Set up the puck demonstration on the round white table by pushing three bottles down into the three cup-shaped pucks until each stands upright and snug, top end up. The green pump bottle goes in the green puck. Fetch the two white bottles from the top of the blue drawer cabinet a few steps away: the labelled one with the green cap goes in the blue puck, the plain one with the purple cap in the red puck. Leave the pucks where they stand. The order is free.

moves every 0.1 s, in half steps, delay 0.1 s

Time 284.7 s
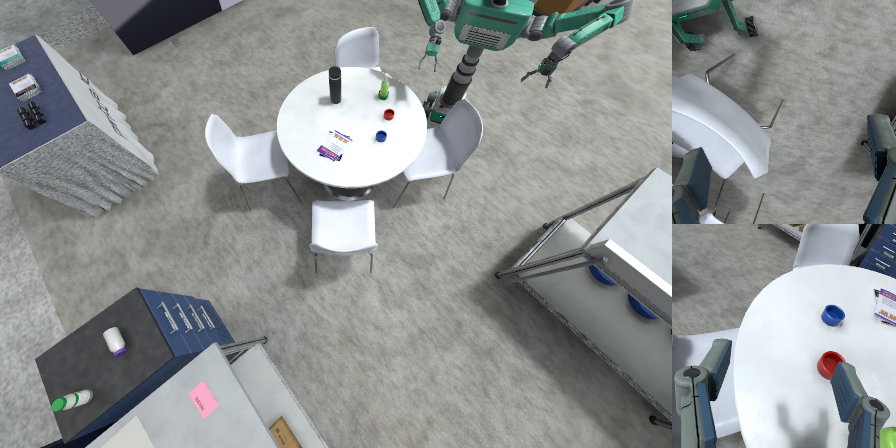C569 R631783613479553418403500524084e607708719 L780781575500600500592500462116e851714621

B499527488
B499536484
B500545480
B500553476
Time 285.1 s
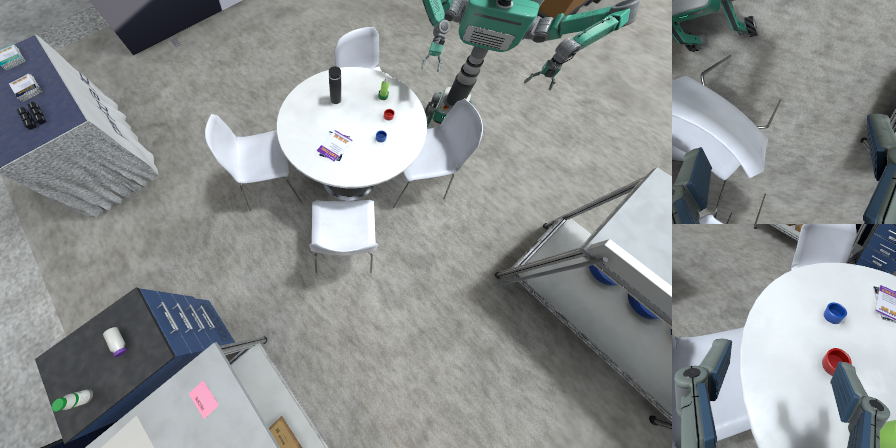C569 R638783613476553419404500528084e617708720 L785781570500600500591500458116e858715614

B500559473
B500563471
B501567470
B501569468
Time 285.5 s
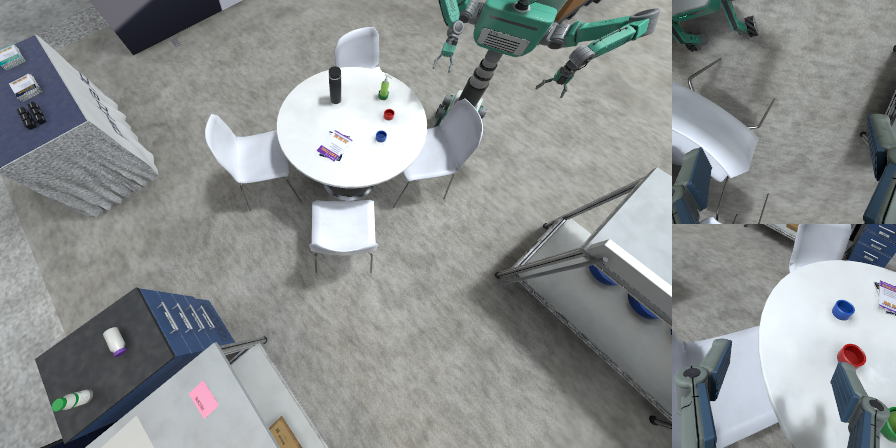C569 R655783611470553421406499535084e640708719 L798781556500600500587500451116e872715595

B501570468
B500569468
B500568469
B500564471
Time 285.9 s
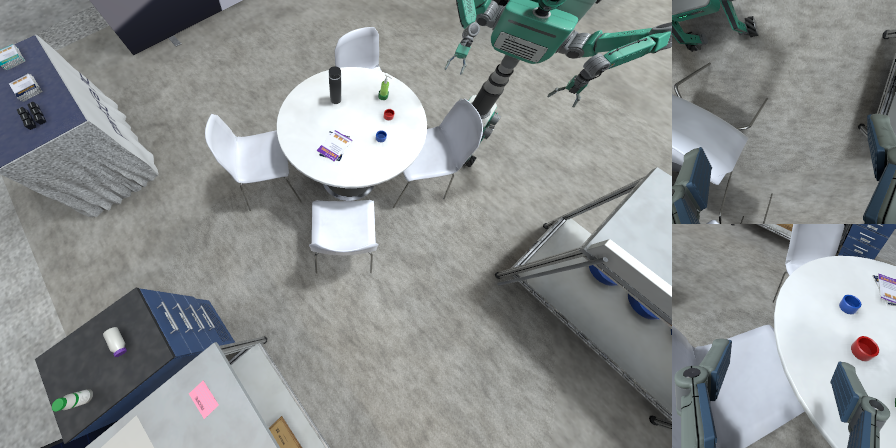C569 R673783608462553424410499544084e668708718 L810781539500600500582500443116e887714572

B500558474
B500552477
B500544480
B500536484
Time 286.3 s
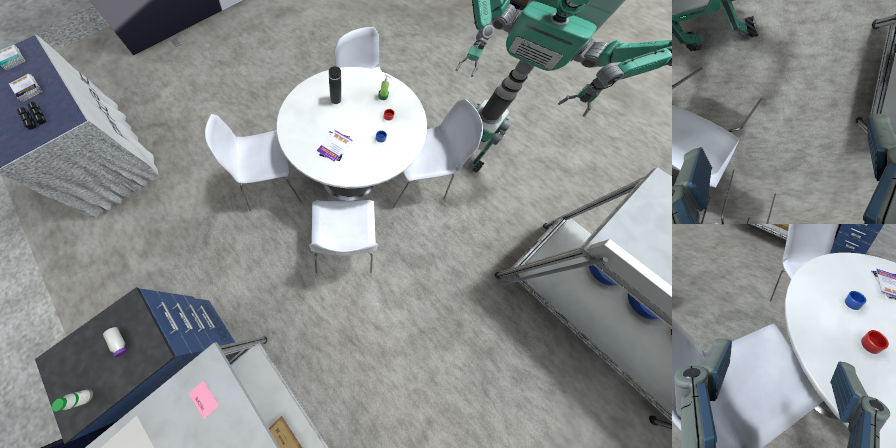C569 R688783603457553427414499551084e692709714 L820781525500600501578500437116e899714551

B500526488
B500516492
B500507497
B502504499
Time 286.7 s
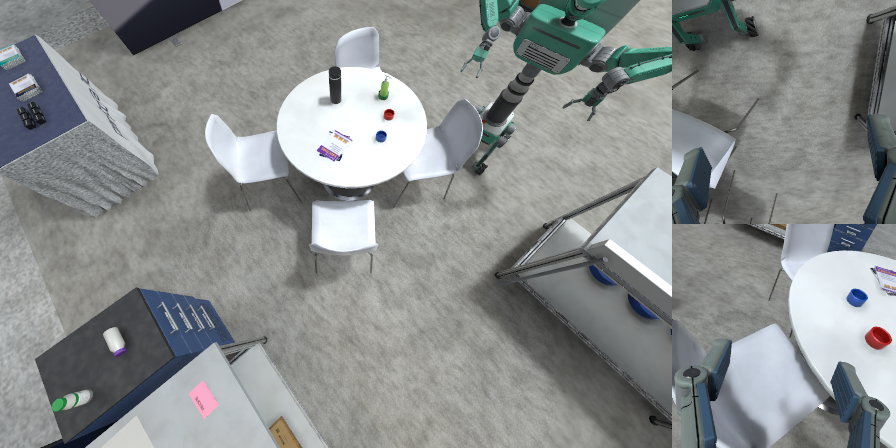C569 R693783601454553429415499553084e702709712 L823781519500600501576500435116e903714541

B506508497
B510514495
B513521494
B517527492
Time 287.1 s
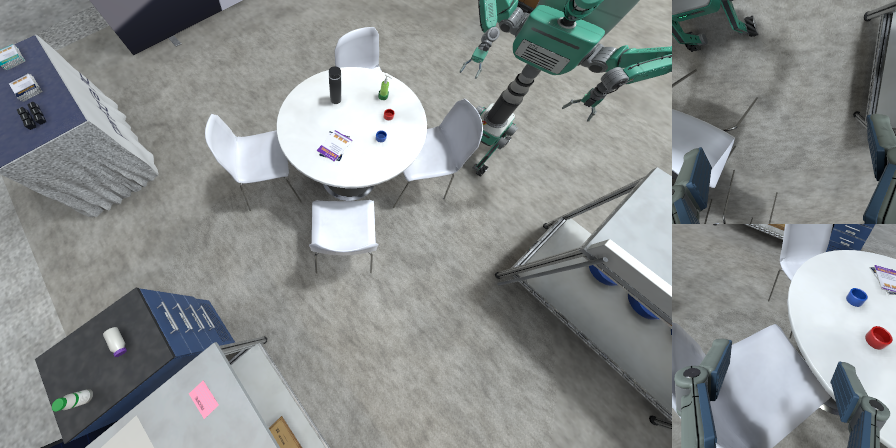C569 R692783600454553429416500554084e704709709 L821781516501600500575499434116e903714536

B521532489
B525536487
B528540486
B531544485
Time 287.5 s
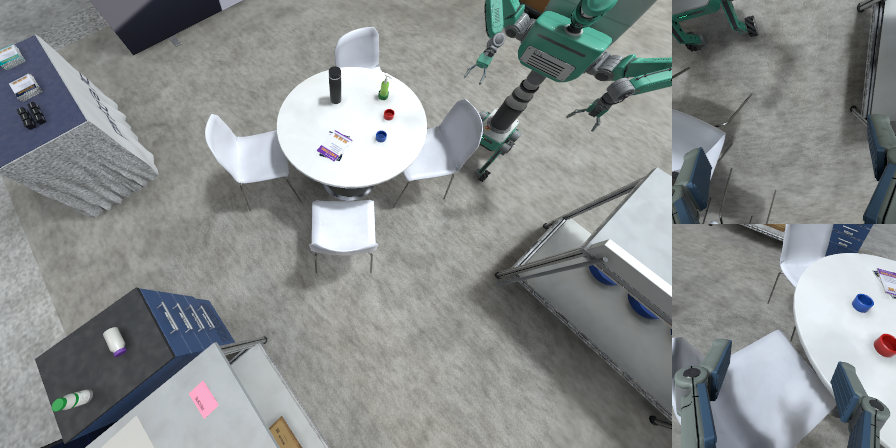C569 R696783587452553430418499557084e710708696 L822781499500600500573500432116e905715519

B534548484
B536552482
B538555481
B540558481
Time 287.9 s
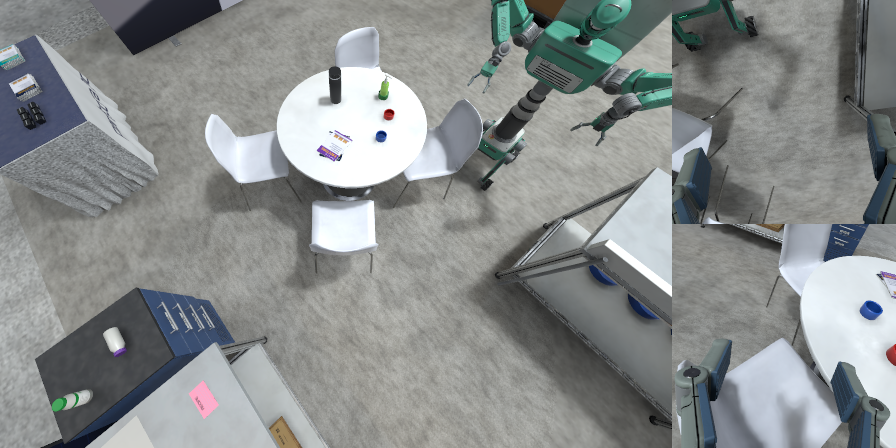C569 R698783569448553433421500561084e718708679 L819781475500600500570500428116e903714492

B541560480
B542561479
B543561479
B543562479
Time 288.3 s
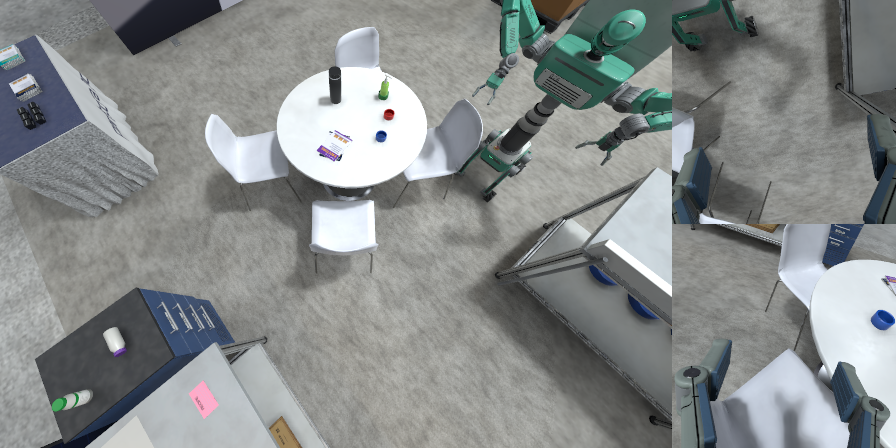C569 R701783547444553436424499565084e727708656 L816781446500600500565500424116e901714459

B542561479
B542560480
B541559481
B540557481
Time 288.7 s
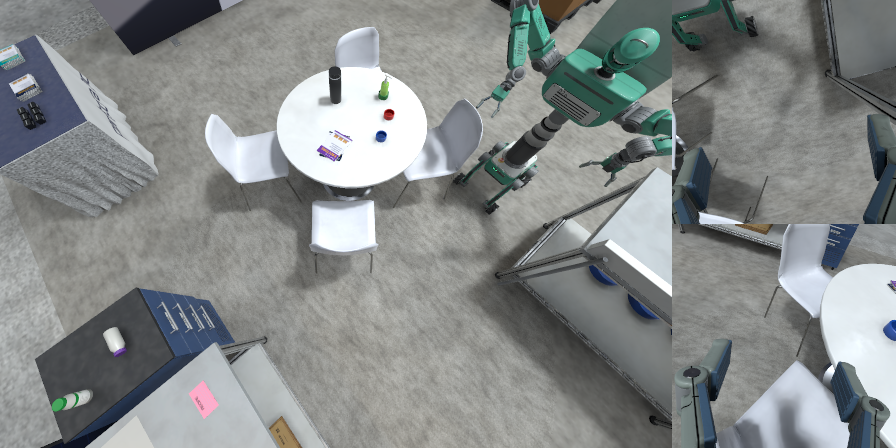C569 R702783524441553440428499570084e734709632 L811781416500600500560500420116e896714424

B538555481
B535551482
B533548484
B530544485
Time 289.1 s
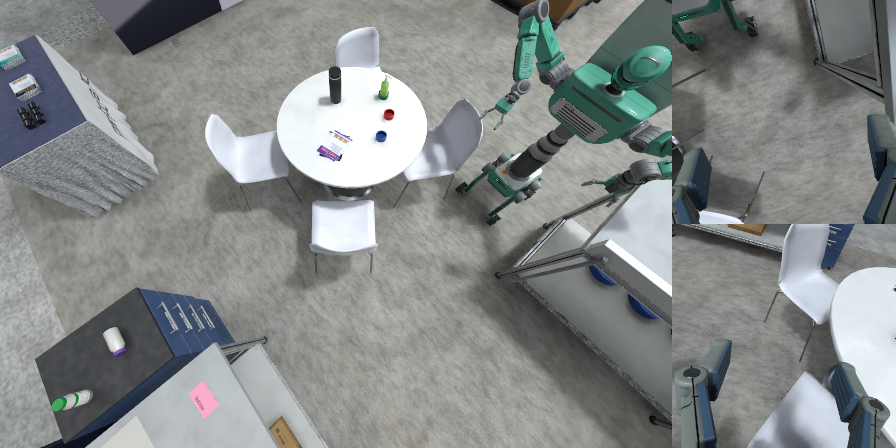C569 R702783504437553443432499574084e740708610 L805781390500600501556500417116e890714393

B527540486
B524535488
B521530490
B517524492
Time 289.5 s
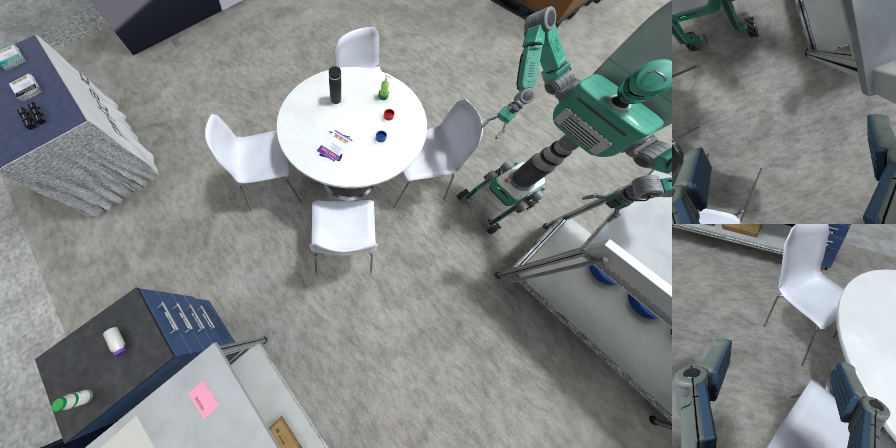C569 R701783490435553446435499576084e743709594 L799781373500600500553500415116e884714371

B513519494
B509513496
B504507497
B502502499
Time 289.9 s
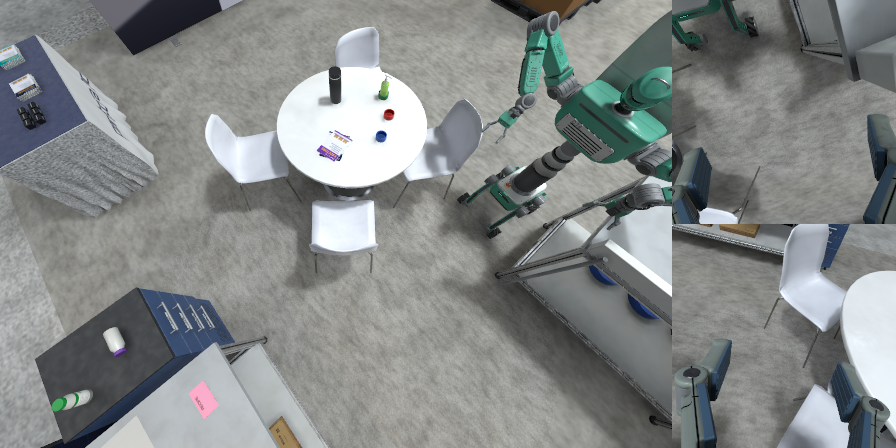C569 R700783484434553447437499577084e744709585 L797781365500600500551500414116e880714360

B504501500
B508501501
B512502501
B517502502
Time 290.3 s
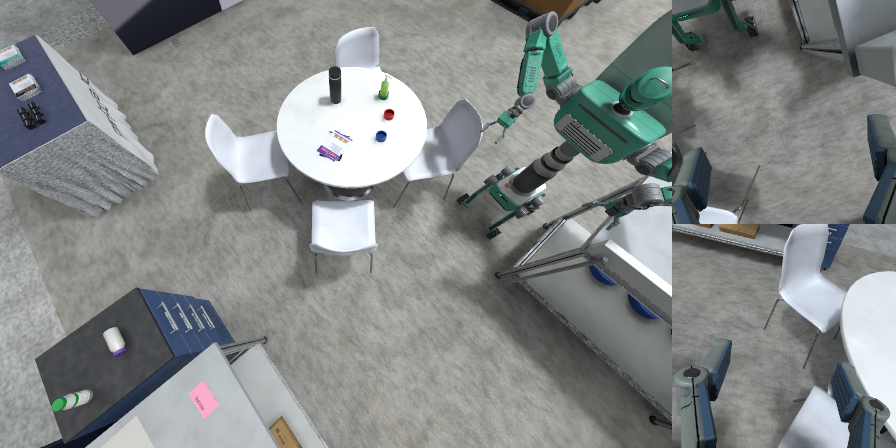C569 R698783483434553446437500577084e743709584 L795781364500600500551500414116e879714358

B522503502
B526503502
B530503502
B535504502
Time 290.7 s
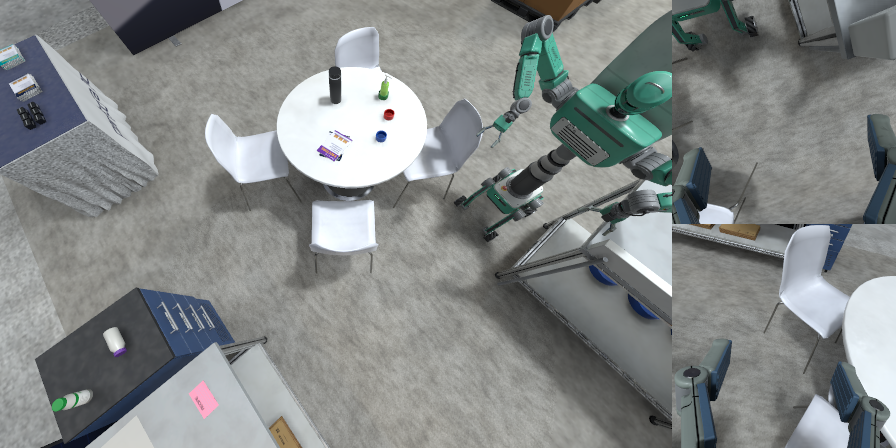C569 R691783476435553446436499577084e735708577 L788781357500600500552500415116e873714353

B539505503
B543505504
B546505504
B550506504
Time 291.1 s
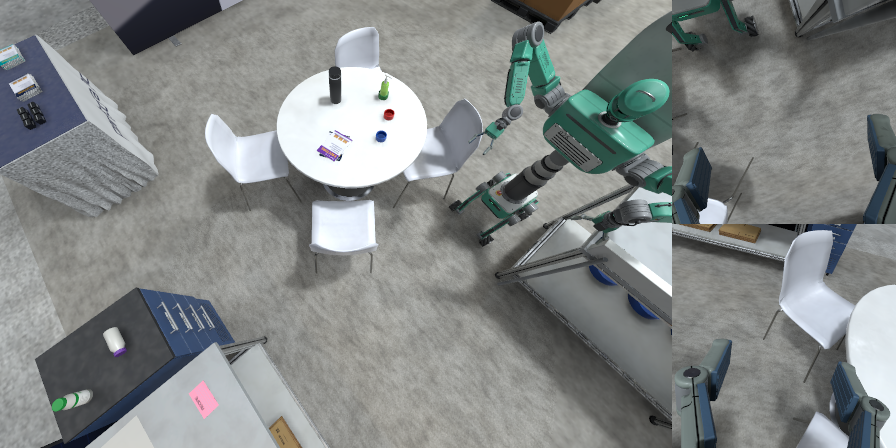C569 R677783464435553445435499576084e722708566 L776781346500600500553500415116e862714343

B554507504
B557507504
B560507504
B562507505
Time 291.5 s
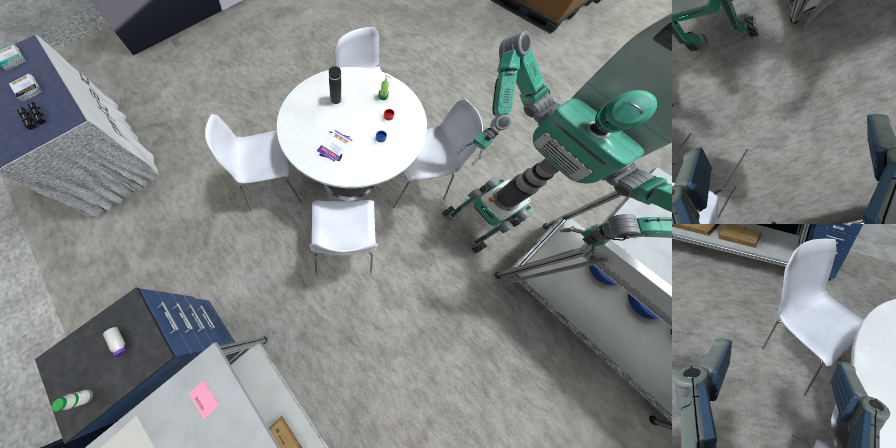C569 R659783448436553445435499576084e703708551 L759781331500600500554500416116e846714329

B565508505
B568508505
B570509505
B571509506
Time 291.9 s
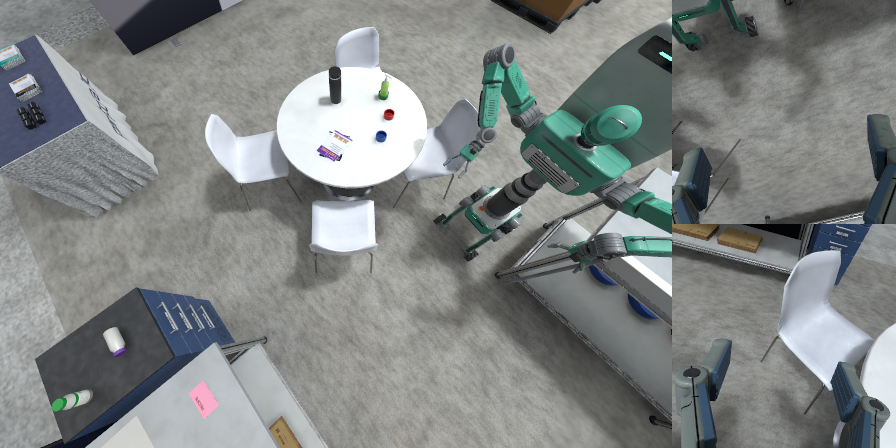C569 R638783428437553444433499575084e681708532 L740781313500600500555500416116e826714313

B573509506
B575509506
B576509506
B576509506
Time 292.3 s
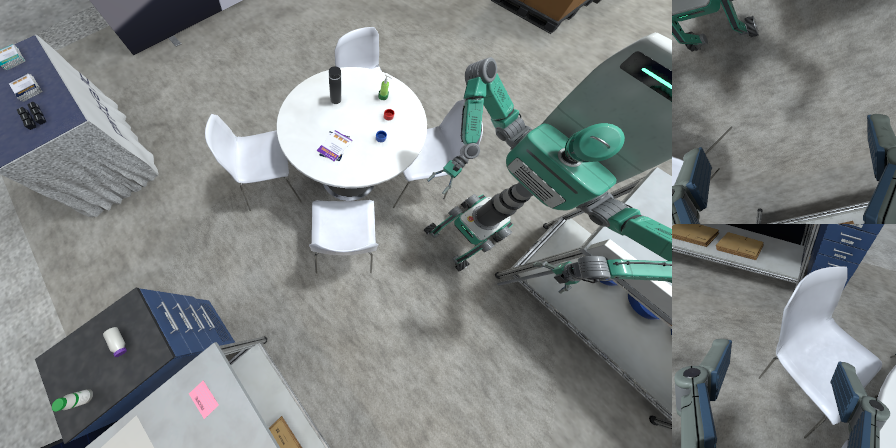C569 R615783405438553443432500573084e656708510 L718781291500600500556500417116e805714293

B576510506
B577510506
B578510506
B577509506
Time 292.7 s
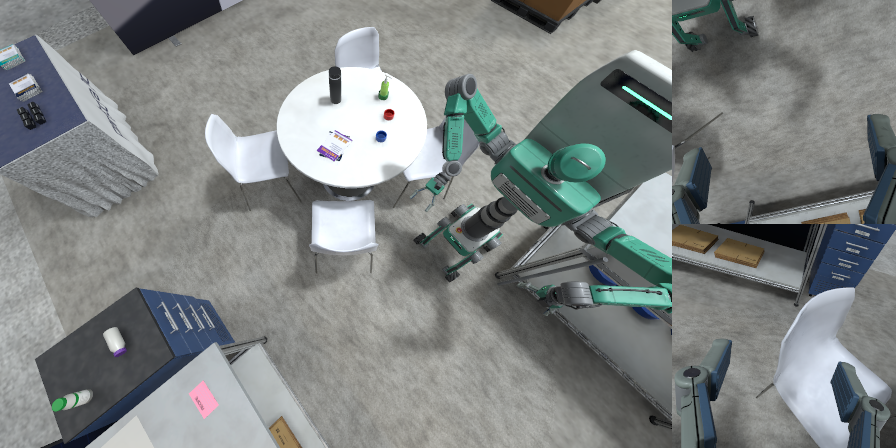C569 R591783380439553442431499572084e630708487 L696781269500600500558500418116e783714272

B576509506
B576509506
B575509505
B573509505
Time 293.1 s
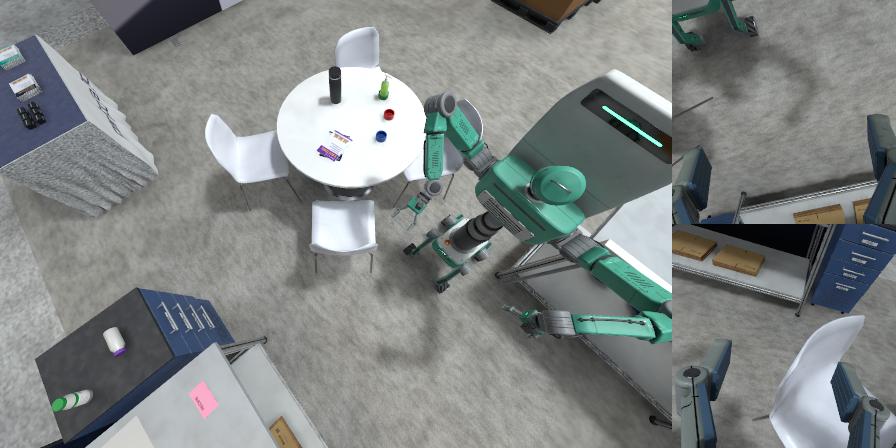C569 R567783356440553441430499571084e605708463 L675781246500600500559500419116e761714251

B571509505
B570509506
B568508506
B565508505
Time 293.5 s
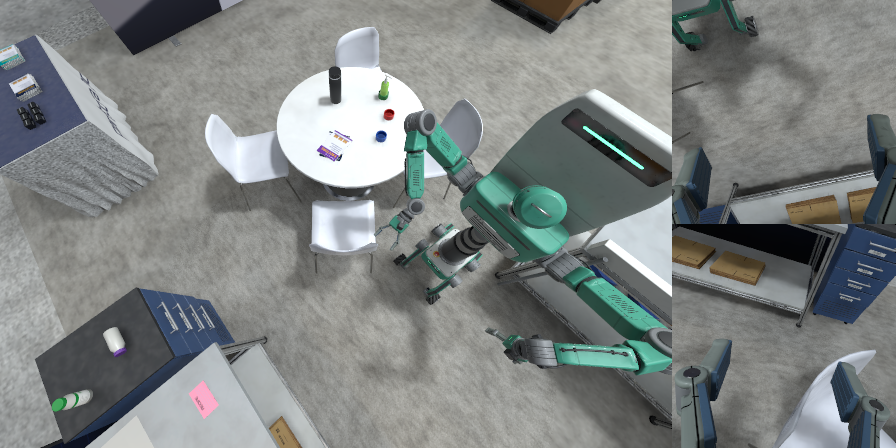C569 R546783333441553440428499570084e581708440 L655781225500600500561500420116e741714231

B562508504
B560507504
B557507505
B553507505
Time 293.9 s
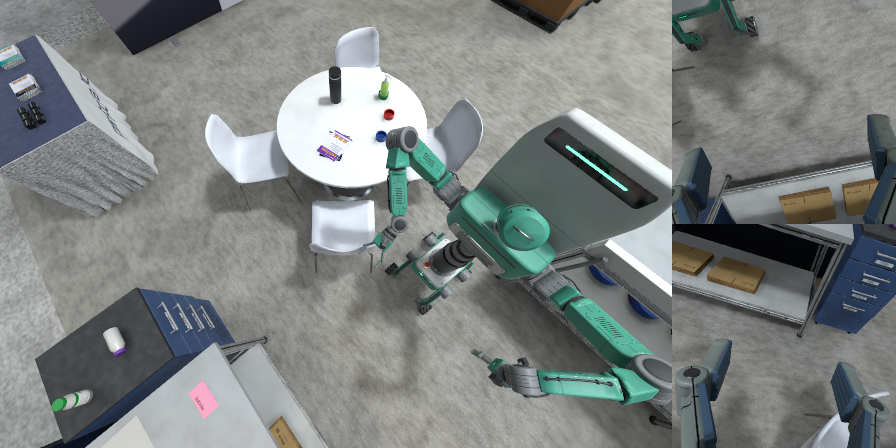C569 R527783312441553439428499569084e561708420 L638781206500600500562500421116e724714213

B549506504
B546505503
B543505503
B539505503
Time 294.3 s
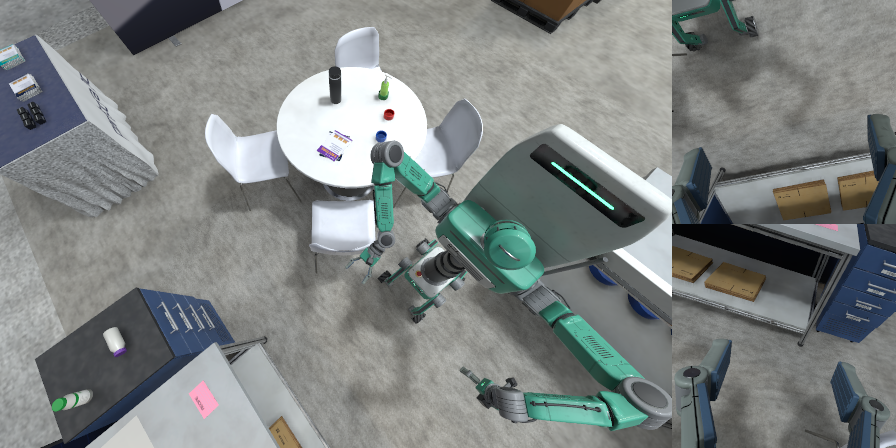C569 R513783296442553438427499568084e545708403 L625781191500600500562500422116e710714198

B535504503
B530503502
B526503502
B521503502
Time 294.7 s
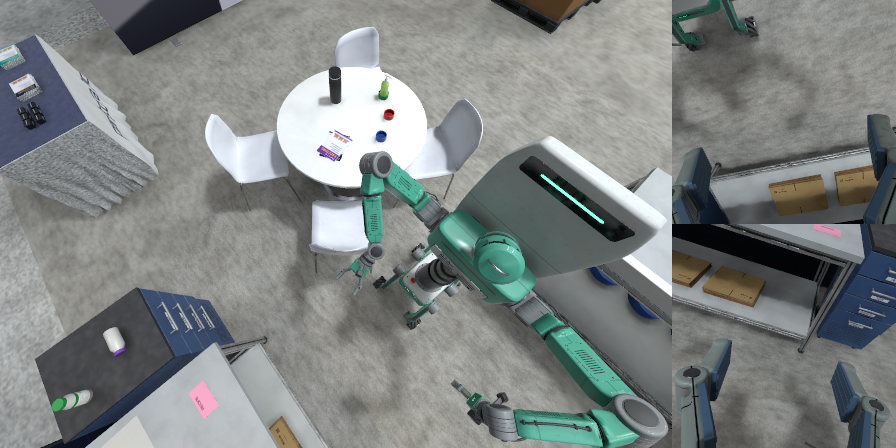C569 R503783284443553438426499568084e533708391 L616781180500600500563500422116e701714188

B517502501
B513501501
B508501501
hold
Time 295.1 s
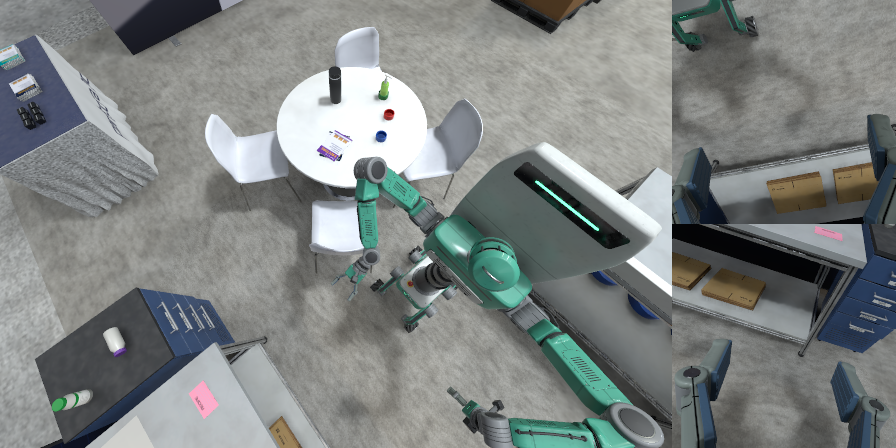C569 R498783279443553438426499567084e528708385 L611781175500600500563500423116e696714182

B503502497
B506504492
B511507486
B516510480
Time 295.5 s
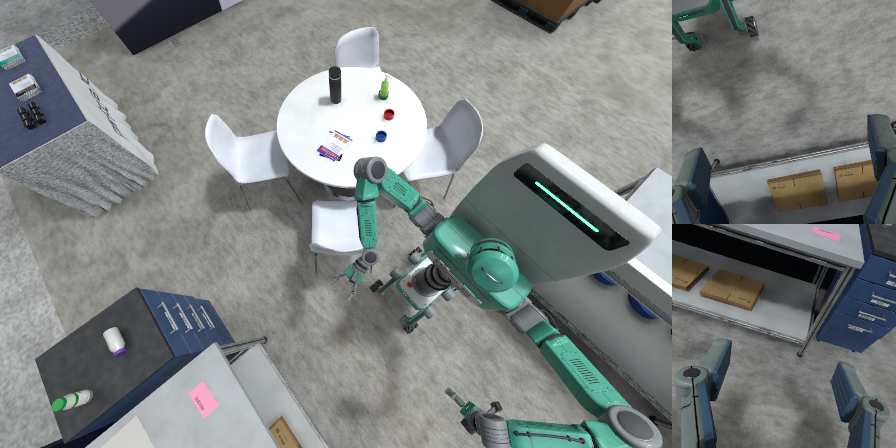C569 R497783280442553438427500568084e528708384 L609781174500600500562500422116e694714180

B521514474
B526516468
B531519462
B535521457
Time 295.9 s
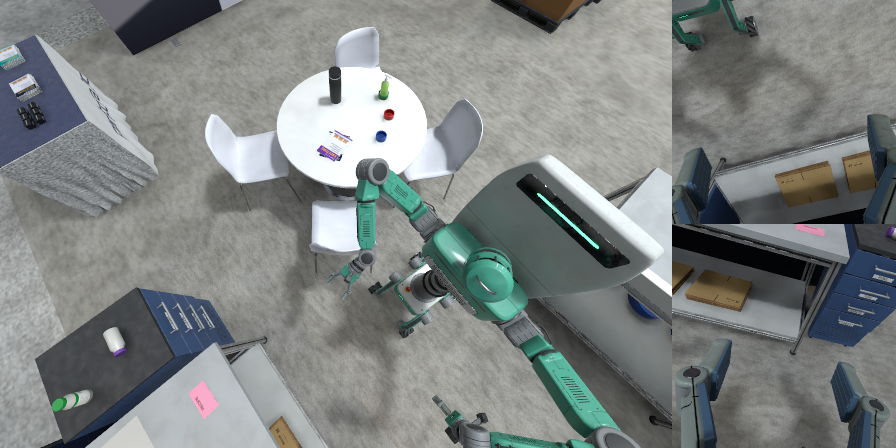C569 R491783281437553443433500574084e530709383 L594781167500600500556500417116e680714167

B539524451
B543525446
B547528442
B551529438
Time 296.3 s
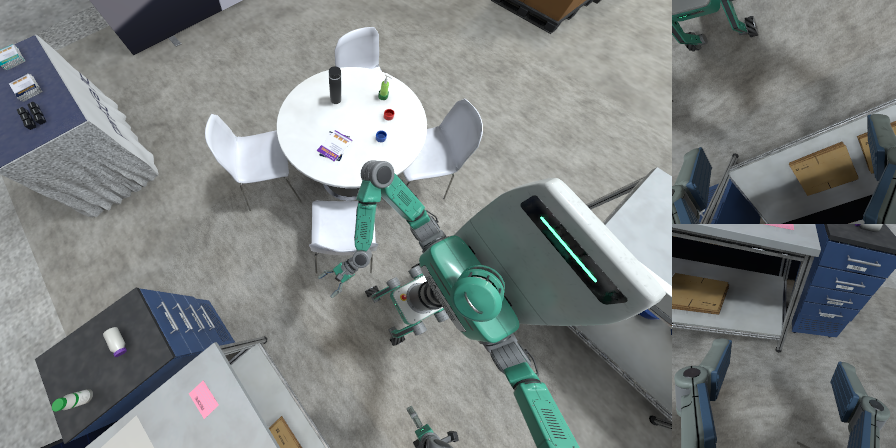C569 R481783285429553453444500583084e534709381 L565781157500600500543500410116e653714145

B554531434
B557533430
B560534427
B562535425
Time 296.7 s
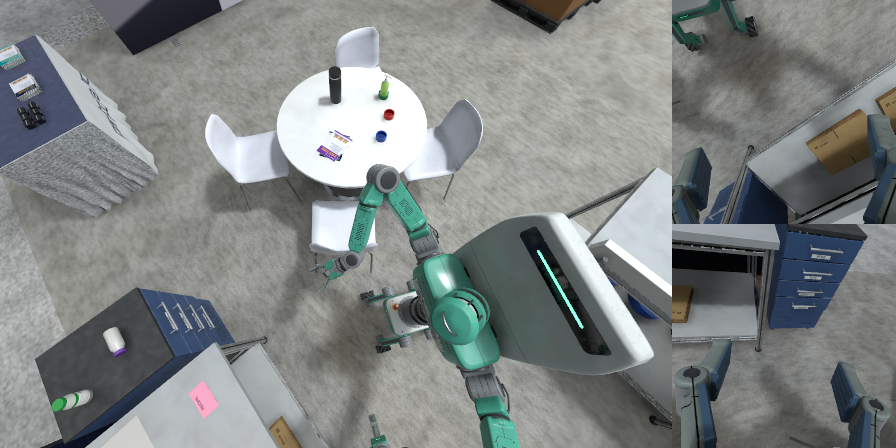C569 R468783292422553468462500592084e539709376 L526781150500600500524500403116e611714122

B563536423
B565536421
B566537419
B567537419
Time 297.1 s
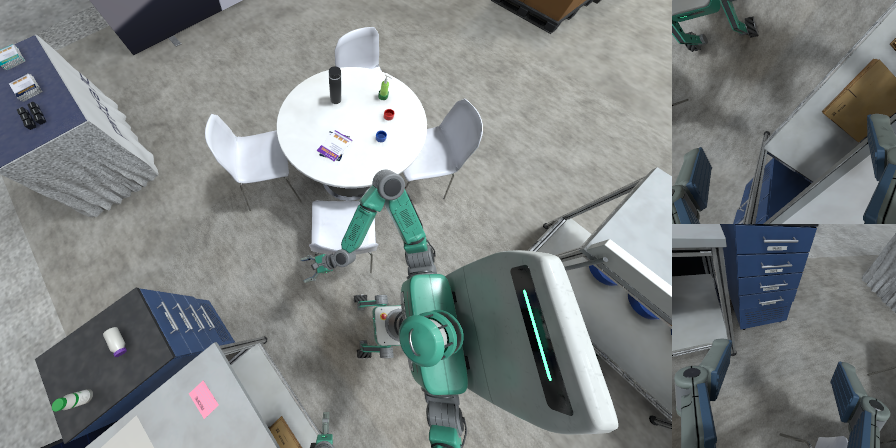C569 R456783303416553487484499599084e544709370 L480781152500600500501500400116e556714106

B567537419
B567537419
B565537420
B564536421
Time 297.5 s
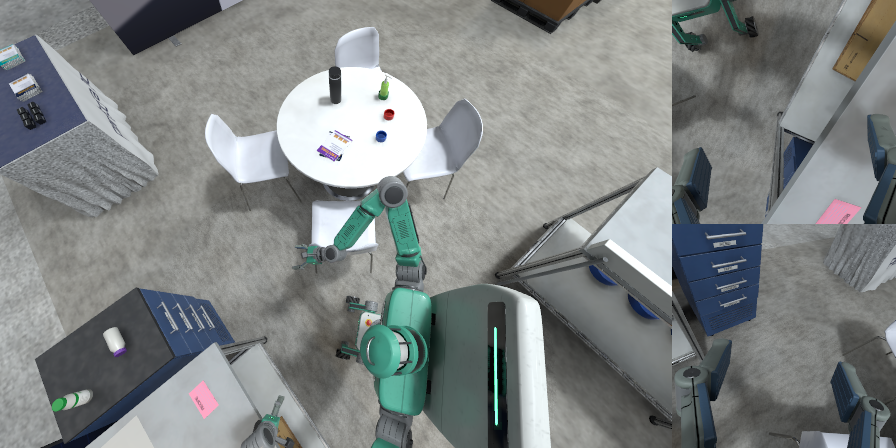C569 R446783319416553507508499600084e547709362 L433781166501600500478500403116e497714103

B563536423
B561535425
B559534428
B557532431
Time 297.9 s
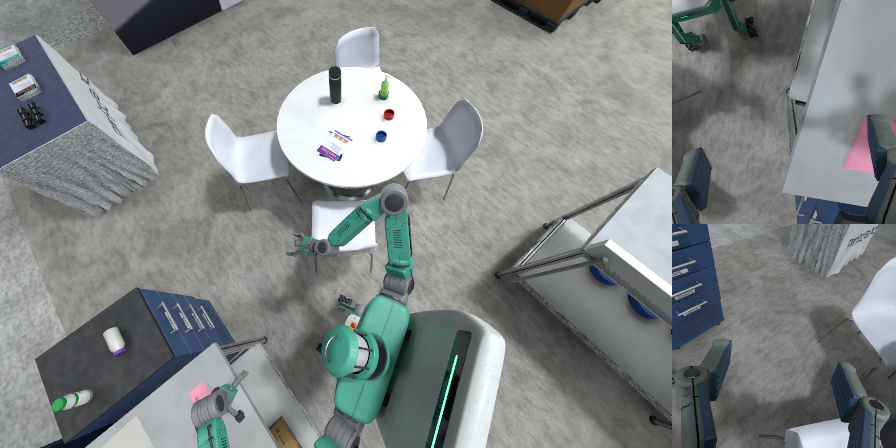C569 R440783334419553526530499595084e549709354 L393781188501600500456500410116e441714113

B554531435
B550529438
B546527442
B542525448
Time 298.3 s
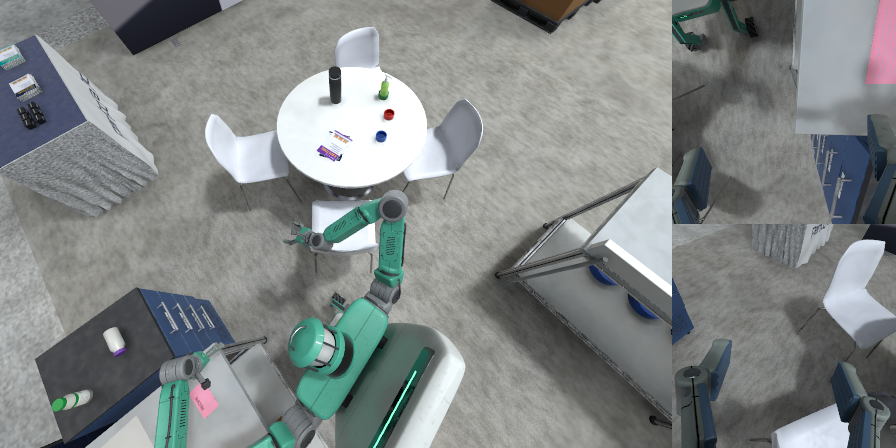C569 R438783349426553540547499588084e548709347 L364781214501600500440500420116e396714132

B538523453
B534520458
B530518463
B525516469
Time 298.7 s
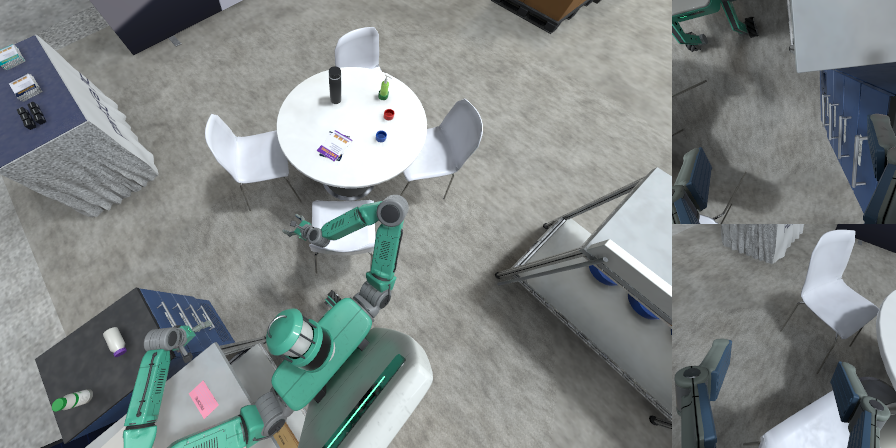C569 R438783359432553550559499581084e547709342 L347781235500600500430500429116e366714151

B520513475
B515509481
B510506487
B505503493
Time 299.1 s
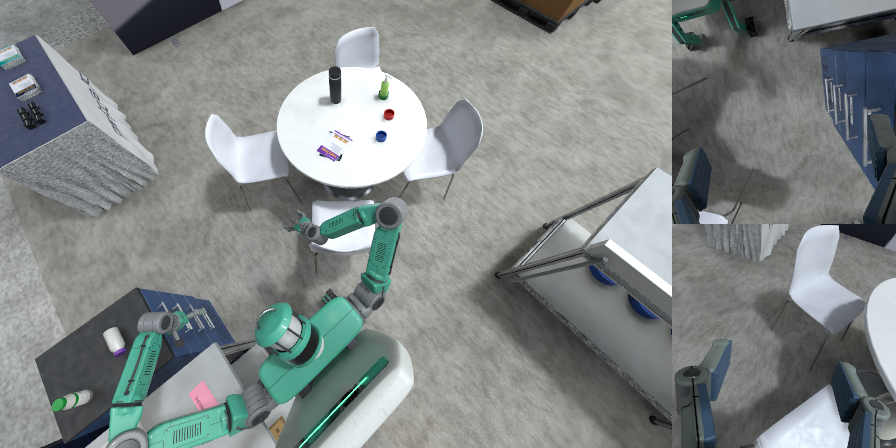C569 R439783364435553555564499577084e546709339 L339781247500600500425500434116e351714163

hold
hold
hold
hold
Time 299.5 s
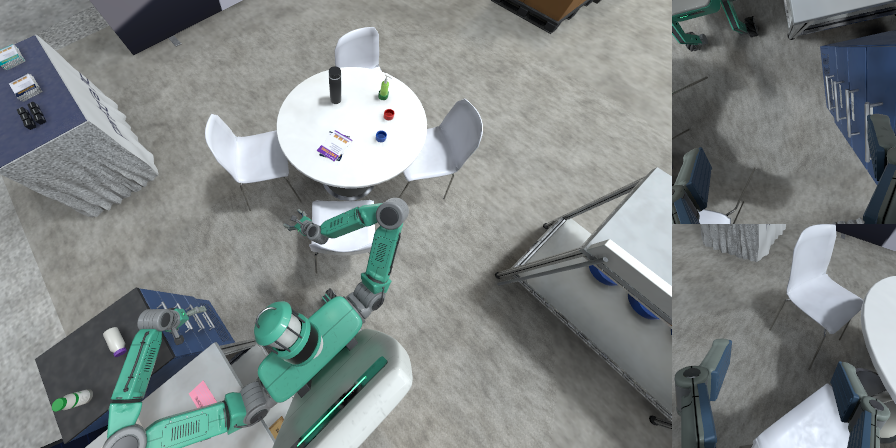C569 R439783364436553555565499576084e546709339 L339781248500600500425500434116e348714165

hold
B504502501
B515507505
B530513510
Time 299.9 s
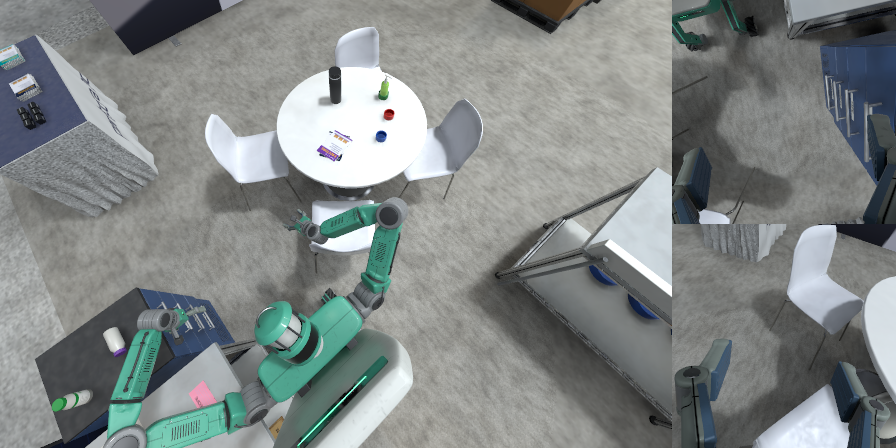C569 R438783365435553555565500576084e545708339 L339781248500600500425500434116e348714165

B542519514
B549523516
B552525517
B549523516
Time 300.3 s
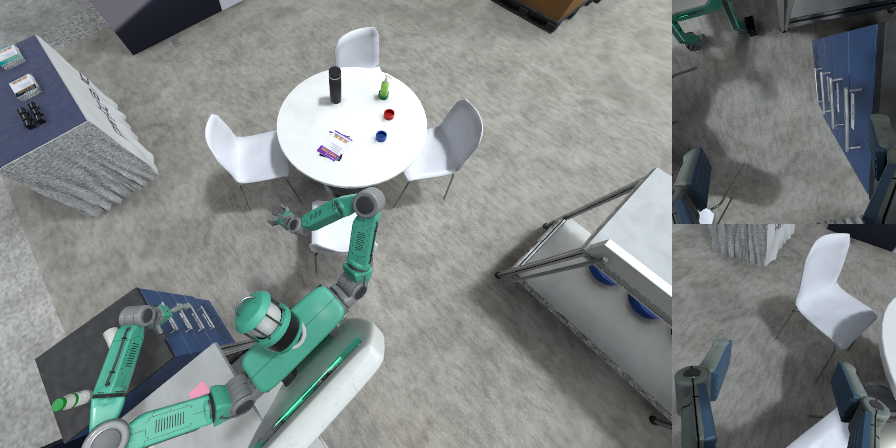C569 R414783372433553552561500579084e524708349 L319781251500600500428500431116e334715167

B541518514
B528512510
B513505505
B506501501
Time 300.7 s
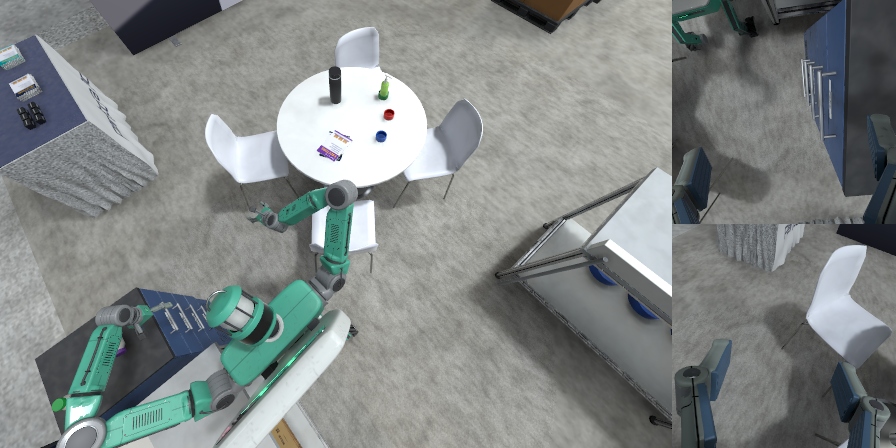C569 R392783375432554550559499581084e502708358 L301782251501600500430501428116e319714169

B509499499
B517500499
B524500499
B532501499
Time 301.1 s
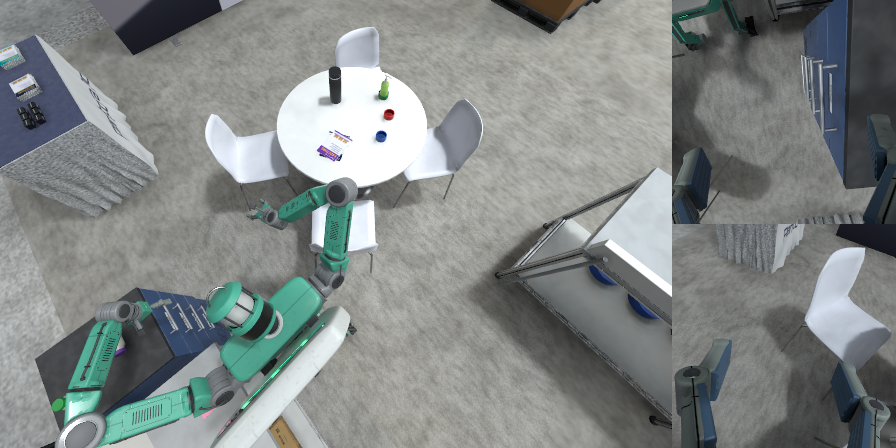C569 R391783380431553550559500581084e500709361 L300781256500600500430500429116e316714172

B540501498
B546501498
B552500498
B557500498
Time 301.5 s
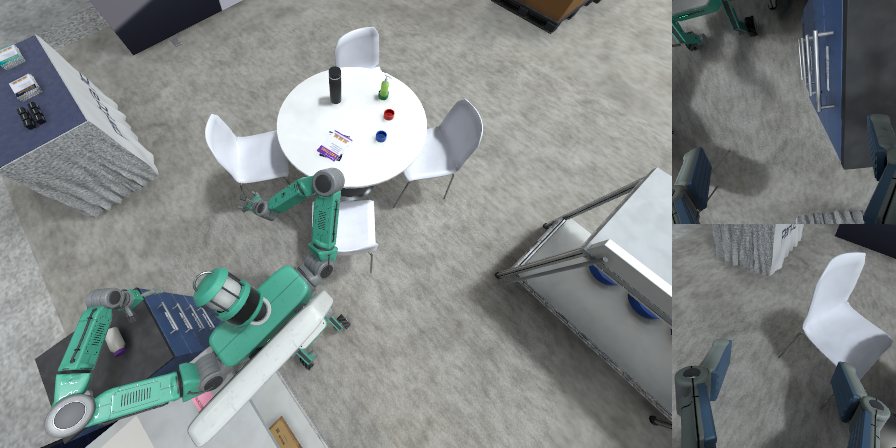C569 R378783391432553550559499581084e488708372 L287781268500600500430500429116e304714183

B562499497
B566499497
B570500497
B572501497
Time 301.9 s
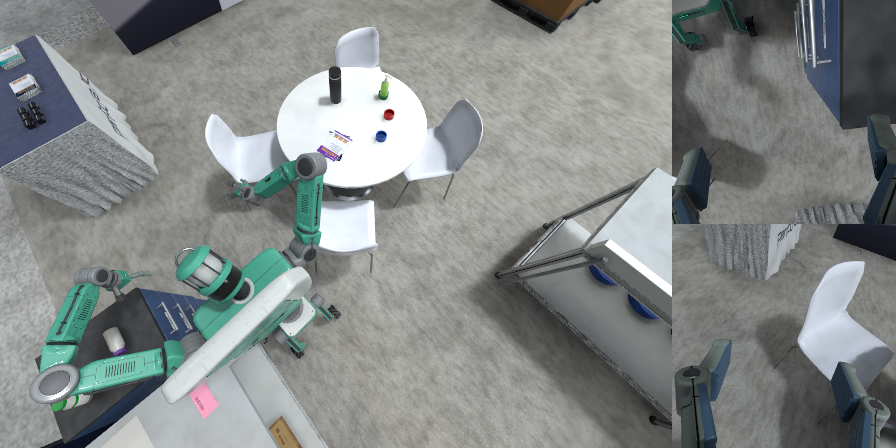C569 R360783410432553551560499580084e471708389 L268781288500600500429500429116e285714202

B573500497
B574500498
B574500498
B574500497
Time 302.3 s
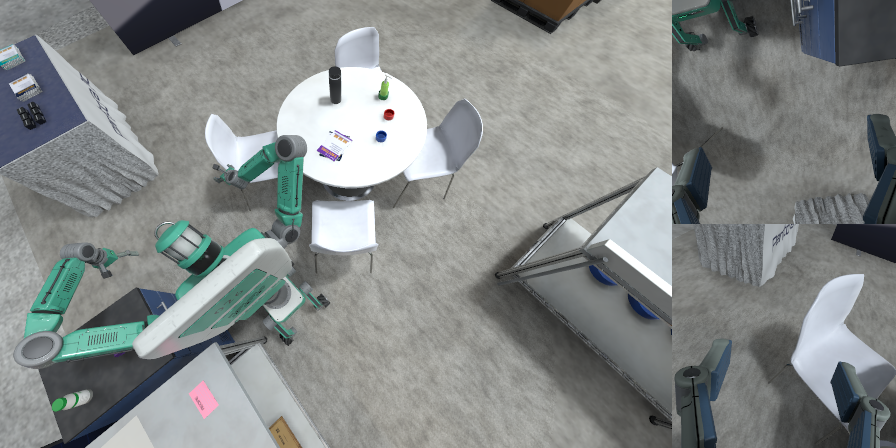C569 R339783433433553551560499580084e450708411 L246781311500600500429500430116e263714225

B572500497
B569500497
B566500497
B562500497
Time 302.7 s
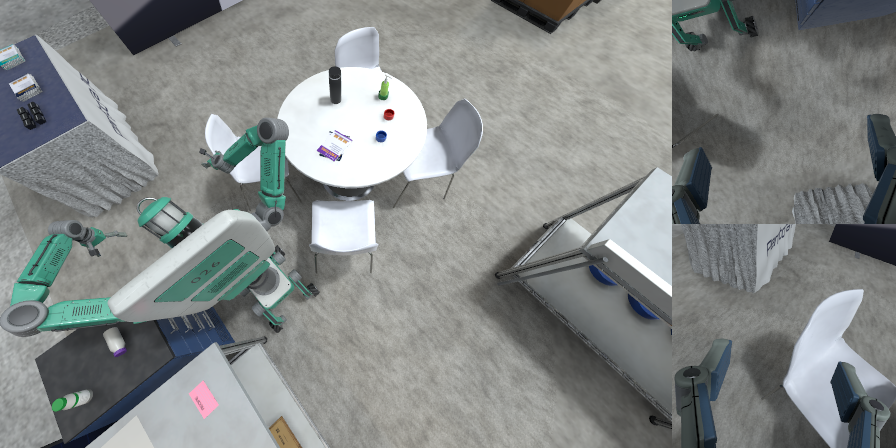C569 R319783455433553552561499579084e430708432 L225781334500600500428500431116e241714248

B557500498
B552500498
B546500498
B539500498
